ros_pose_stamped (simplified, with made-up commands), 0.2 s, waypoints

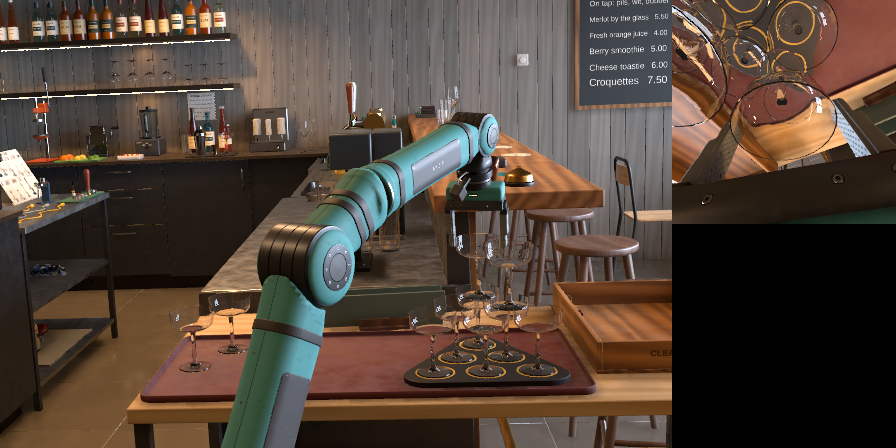R 685 -559 255, 19 -8 -98, 42 91 0, 93. Camera -1024 -101 599, 98 -10 -17, -11 -99 -4
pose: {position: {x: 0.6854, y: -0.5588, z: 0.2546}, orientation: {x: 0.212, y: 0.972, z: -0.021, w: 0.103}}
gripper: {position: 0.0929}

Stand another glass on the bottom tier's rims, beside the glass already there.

pose: {position: {x: 0.6859, y: -0.5591, z: 0.2540}, orientation: {x: 0.212, y: 0.972, z: -0.020, w: 0.102}}
gripper: {position: 0.1099}
